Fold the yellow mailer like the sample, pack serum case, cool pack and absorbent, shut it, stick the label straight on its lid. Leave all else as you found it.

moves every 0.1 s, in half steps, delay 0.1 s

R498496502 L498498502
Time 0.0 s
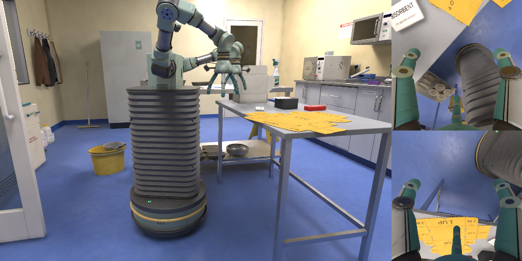C514 R530528540500600500510500599142t500418647i571541647m429541647e470438518 L560531637500600500490500401142t500582647i571459647m429459647e550472707

hold
R500498500500502498500
R502498498499504496500
R505500493501506492500
R508500489502508488500
R514502484502512484500
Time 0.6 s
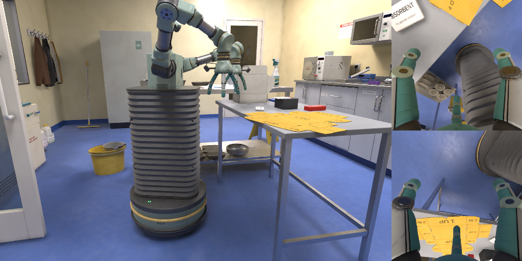C514 R531528539502600500512499599142t500418647i571541647m429541647e469439518 L560531637500600500490500401142t500582647i571459647m429459647e550472706

R517502479503516479500
R521502477505518477500
R526502474506520473500
R530502473508522469500e470528474
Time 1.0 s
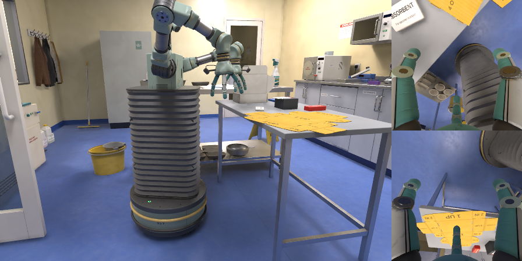C514 R534529536513599502520496598142t500418647i571541647m429541647e466441515 L560531637500600500490500401142t500582647i571459647m429459647e550472706

R532502471509524464500e466532473
R536500472513524462500e463536471
R539498474516526459500
R543496476520524457500
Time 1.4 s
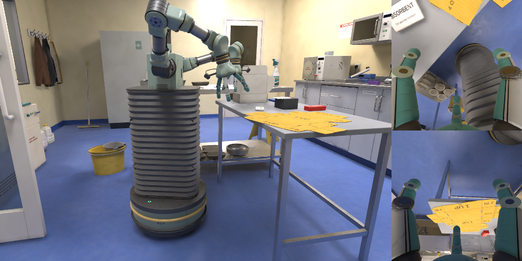C514 R540529531531595504530486594142t500418647i571541647m429541647e460446510 L560531637500600500490500401142t500582647i571459647m429459647e550472707

R544496481522524454500e458560462
R547492487525522452500e460566463
R548488495529520449500e463570465
R549482505535516446500e465580465
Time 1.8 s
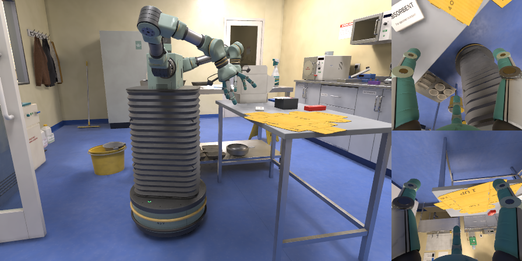C514 R548529528553584510536467587142t500418647i571541647m429541647e453455505 L560531637500600500490500401142t500582647i571459647m429459647e550472707

R549474515536512444500e466586464
R548462523538506442500e471588468
R545446530536500440500e478588473
R541430532531494439500e478582477
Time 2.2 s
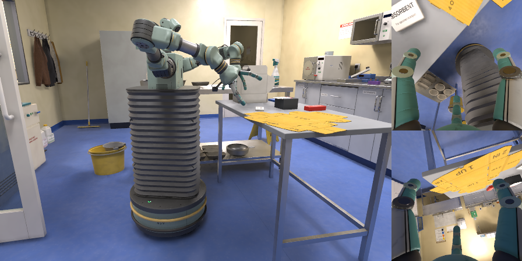C514 R557524530576562520528442576142t500418647i571541647m429541647e447467500 L560531637500600500490500401142t500582647i571459647m429459647e550472707

R535412535525488436500e485578482
R528396536519482435500
R516386542514476433500
R503382548509470434500
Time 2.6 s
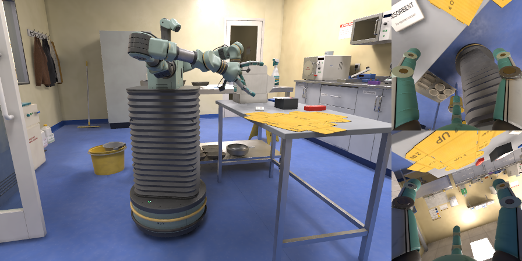C514 R563511535590531531502427568142t500418647i571541647m429541647e444478497 L560531637500600500490500401142t500582647i571459647m429459647e550472707

R490384558505464435500e501552492
R476392568501458437500e509554493
R461402579499452439500e511554492
R448418588494446444500e521552493
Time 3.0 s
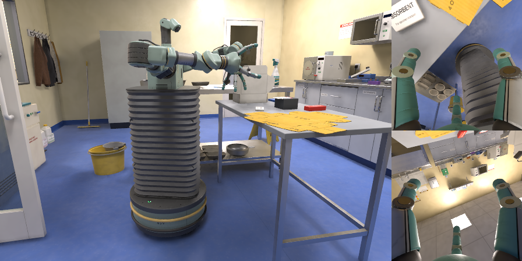C514 R562493544587499549465431563142t500418647i571541647m429541647e443486495 L560531637500600500490500401142t500582647i571459647m429459647e550472707

R437434594490442449500e525546494
R427452598485440456500e534544495
R421470598480438460500e536542497
R415490597473436468500e540542498
